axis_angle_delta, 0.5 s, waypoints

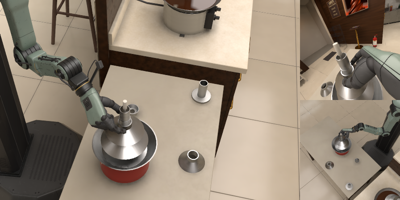R 515 -328 268, 77 6 -64, 7 -100 -1, 34, tips 19 19 149, 20 90 150, 8 54 76, -13 51 67. Camera 631 -1230 1464, -2 65 -76, 100 8 5

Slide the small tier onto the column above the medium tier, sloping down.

position: -4.8 4.1 2.6; rotation: 0.00 -0.01 -1.00 6.6; gripper: 4.9; thumb: 0.0 -1.0 0.0; index: 0.0 1.2 0.0; middle: -0.1 -0.1 1.2; ring: 0.0 -0.3 1.1
